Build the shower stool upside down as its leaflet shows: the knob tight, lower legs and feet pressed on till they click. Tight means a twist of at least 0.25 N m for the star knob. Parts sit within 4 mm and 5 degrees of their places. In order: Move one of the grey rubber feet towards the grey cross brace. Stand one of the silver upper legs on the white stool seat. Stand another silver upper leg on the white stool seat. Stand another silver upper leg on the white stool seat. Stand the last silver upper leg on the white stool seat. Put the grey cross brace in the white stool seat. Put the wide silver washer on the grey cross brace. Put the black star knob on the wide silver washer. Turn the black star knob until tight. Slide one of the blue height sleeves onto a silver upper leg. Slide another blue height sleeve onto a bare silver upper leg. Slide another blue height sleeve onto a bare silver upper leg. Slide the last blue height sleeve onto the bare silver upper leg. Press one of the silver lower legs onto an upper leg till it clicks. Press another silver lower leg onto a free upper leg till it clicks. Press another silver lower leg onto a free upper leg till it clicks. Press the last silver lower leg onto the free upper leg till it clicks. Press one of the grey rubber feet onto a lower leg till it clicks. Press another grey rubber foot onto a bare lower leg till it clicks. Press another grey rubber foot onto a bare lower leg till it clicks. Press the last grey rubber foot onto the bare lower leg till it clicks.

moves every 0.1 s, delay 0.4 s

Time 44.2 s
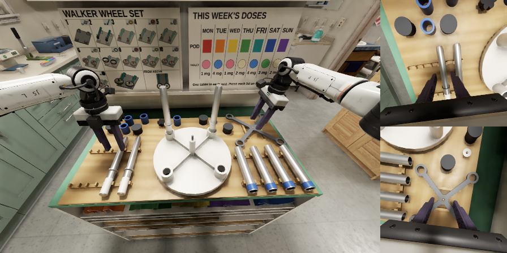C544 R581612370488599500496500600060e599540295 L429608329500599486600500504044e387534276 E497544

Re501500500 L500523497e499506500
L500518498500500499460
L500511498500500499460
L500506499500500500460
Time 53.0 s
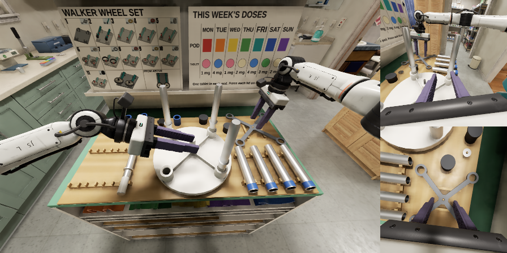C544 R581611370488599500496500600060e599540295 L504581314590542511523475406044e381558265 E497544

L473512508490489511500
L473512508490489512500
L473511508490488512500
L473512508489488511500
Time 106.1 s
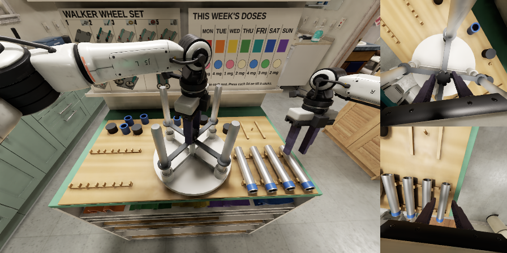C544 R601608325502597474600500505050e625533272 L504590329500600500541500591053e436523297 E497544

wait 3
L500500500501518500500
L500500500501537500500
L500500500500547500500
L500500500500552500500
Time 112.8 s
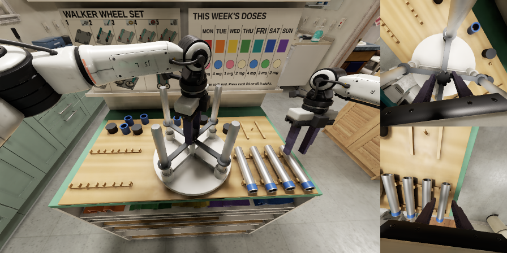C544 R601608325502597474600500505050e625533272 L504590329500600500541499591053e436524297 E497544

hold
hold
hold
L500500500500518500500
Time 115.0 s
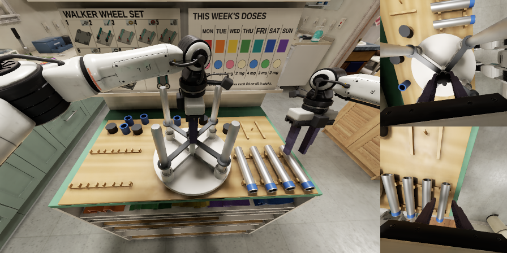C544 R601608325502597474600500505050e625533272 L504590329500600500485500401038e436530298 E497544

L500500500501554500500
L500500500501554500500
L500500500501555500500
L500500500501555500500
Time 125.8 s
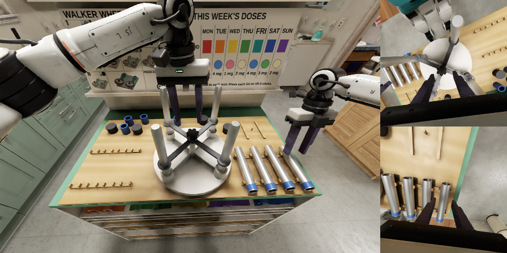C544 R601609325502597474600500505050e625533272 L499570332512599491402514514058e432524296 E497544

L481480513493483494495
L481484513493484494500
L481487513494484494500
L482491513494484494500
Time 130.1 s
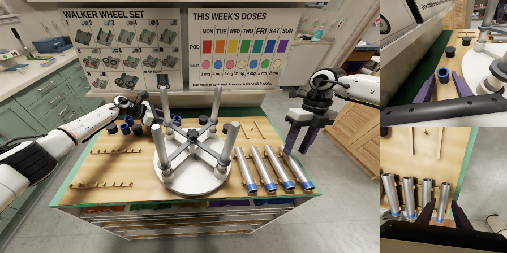C544 R601609325502597474600500505050e625533272 L486617381575557532539500408053e415566288 E497544

hold
L500501500
hold
hold
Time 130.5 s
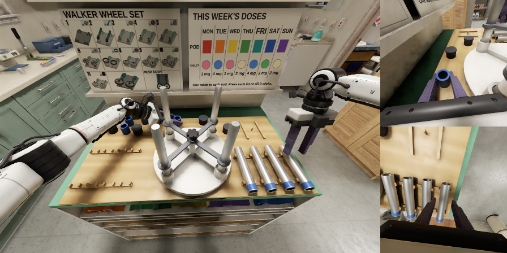C544 R601609325502597474600500505050e625533273 L489619382575557533540500408036e418567289 E497544

hold
L500499500
L499494499
L496481497500498500500
L493467495500496500500
L491458492500496500500
L491452490500497499500
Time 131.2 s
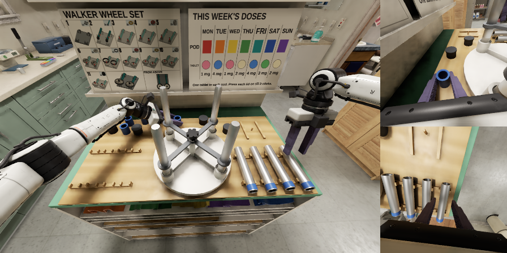C544 R601609325502597474600500505050e625533272 L489619382575557533540500408036e417567289 E497544

L493449490500497499500
L496449492500498500500
L501449494500498500500
L505448495e493471500
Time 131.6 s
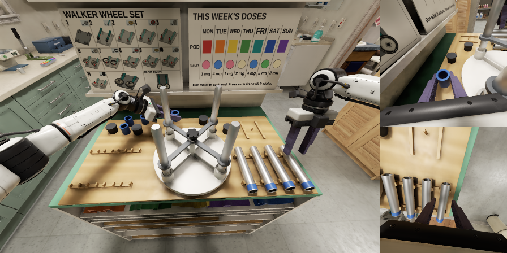C544 R601609325502597474600500505050e625533272 L485604379573557537545500411036e404559285 E497544

L509449495500499500500
L512450495500498500500
L518451495
L523453495500499500500
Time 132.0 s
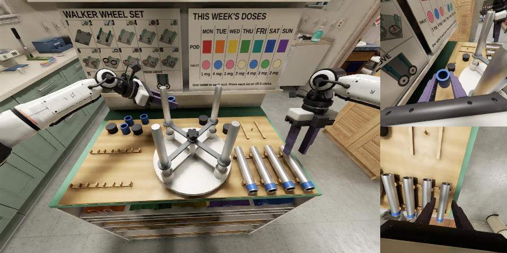C544 R601609325502597474600500505050e625533272 L484584376572557540549500413036e399551284 E497544

L528458493500498500500
L533463491
L538470487500499499500
L541477484500499499500
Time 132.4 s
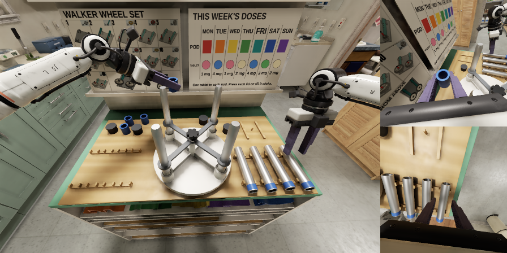C544 R601609325502597474600500505050e625533273 L489562374571557542551500414036e400538286 E497544

L543487481500498500500
L543496478
L538505478
L531511480500499499500e510492502
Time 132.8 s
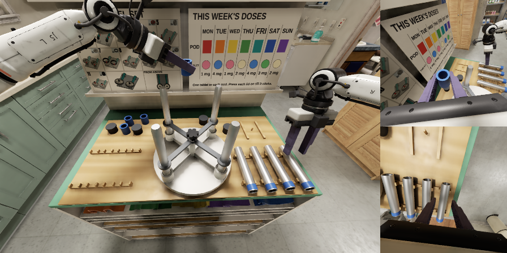C544 R601609325502597474600500505050e625533273 L504545370570557543552500415036e407528289 E497544

R500500500 L521512484
L513510489
L507507494
R500500500 L503504498
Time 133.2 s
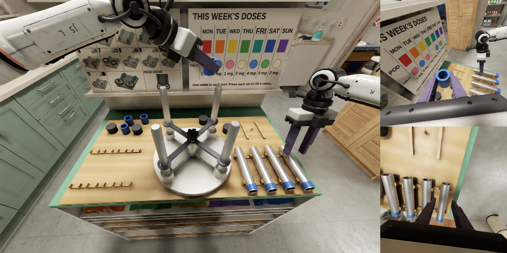C544 R601609325502597474600500505050e625533273 L524544360569557545554500416036e415521291 E497544

L501502499
hold
hold
hold
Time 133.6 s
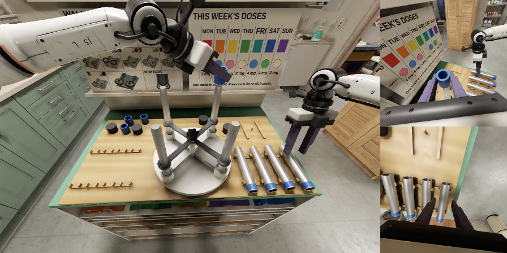C544 R601609325502597474600500505050e625533272 L529547356569557545555500417036e416521292 E497544

hold
L499502500500500501500
L499504499
L499506499
L499509499500499501500
L499513500
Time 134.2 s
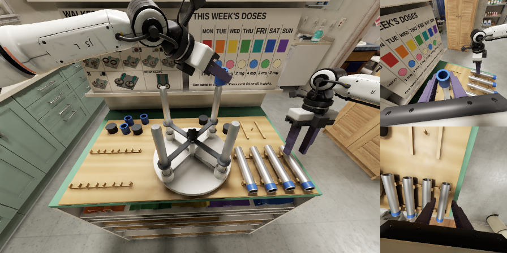C544 R601608325502597474600500505050e625533272 L529548356569557545555500416036e416521292 E497544

L500517500500500500500
L499524500
L499530500
L500533500
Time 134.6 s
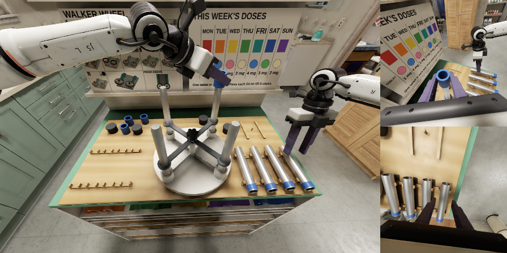C544 R601608325502597474600500505050e625533272 L529551355568558546556501417036e416522292 E497544

L500534500
L500534500
L500534500
L500533500e500515501
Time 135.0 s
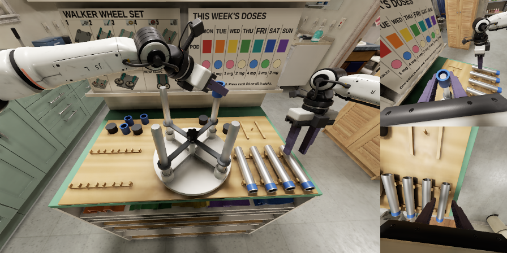C544 R601609325502597474600500505050e625533272 L529561355568558545555500417036e415526292 E497544

L500531500e501513501
L499525500
L499518500
L500510500
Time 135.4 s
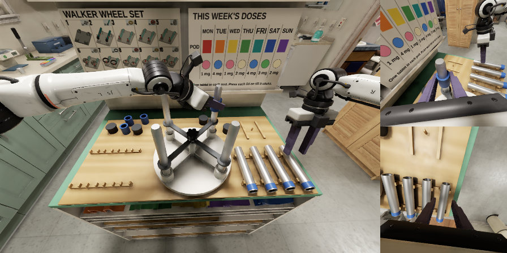C544 R601609325502597474600500505050e625533272 L529578355568558545555500417036e415536293 E497544

L500505500
hold
hold
L500500500
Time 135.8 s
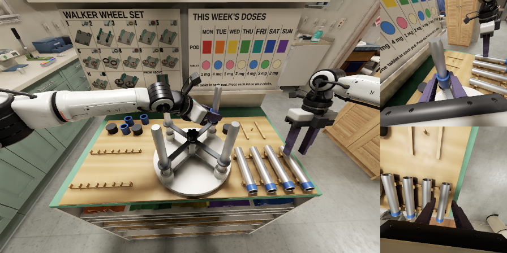C544 R601609325502597474600500505050e625533272 L528587355568558545555500417036e415540293 E497544

hold
L500500500500500500517
hold
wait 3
L497498498
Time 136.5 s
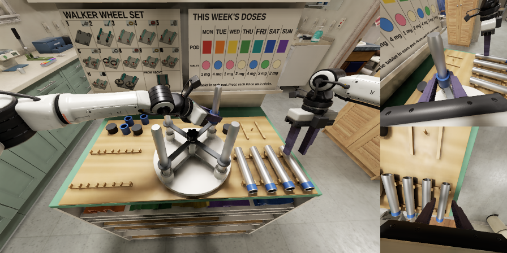C544 R601609325502597474600500505050e625533272 L529589355568558545555500417036e415541293 E497544

L494495496
L486487492500499500500
L478480487499498500500
L471472489498494501500e476480488
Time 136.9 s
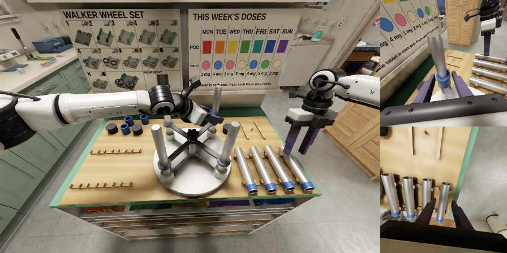C544 R601609325502597474600500505050e625533272 L528589355568558545555500417053e414541293 E497544

L468466494497490502500e480474488
L468463505496488503500
L468462515495486503500
L466465524495485503500
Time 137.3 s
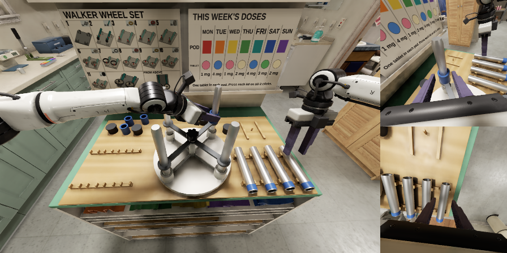C544 R601609325502597474600500505050e625533272 L521582351566558547558500418053e406536289 E497544

L464471530495486503500
L462481534496486503500
L459492534496486503500
L456505530496487503500e497496497
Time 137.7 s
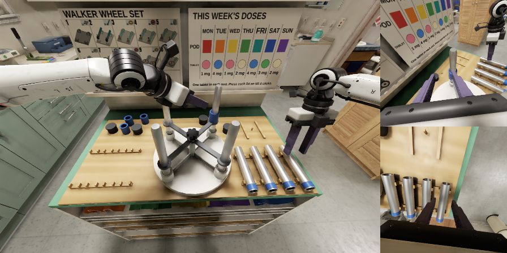C544 R601608325502597474600500505050e625533272 L506565355554563555573498431053e402524286 E497544

L454516526497487502500
L455525520497488502500
L456533514497490502500
L458537509498491502500
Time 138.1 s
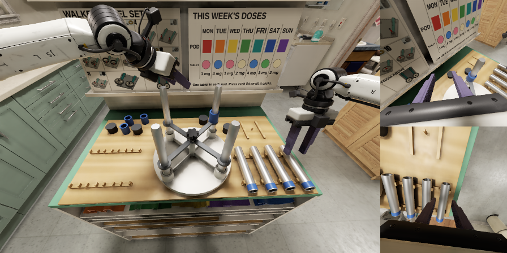C544 R601608325502597474600500505050e625533272 L489559369539569560585497448053e401521285 E497544

L460540505498492502500
L463540503498492502500
L464542501498492502500e488513492
L466544499498492501500e490512493
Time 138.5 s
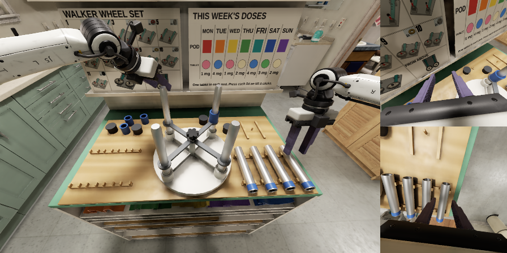C544 R601608325502597474600500505050e625533272 L469571377527573562593497463053e396526282 E497544

L468545498498492501500
L472543500498492502500
L477539502497492502500
L486527502498494501500
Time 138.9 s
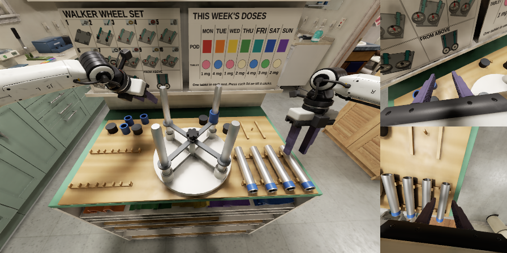C544 R601608325502597474600500505050e625533272 L453589378517576563597499475053e391532279 E497544

L494514502499496501500
L498505501
hold
L500500500
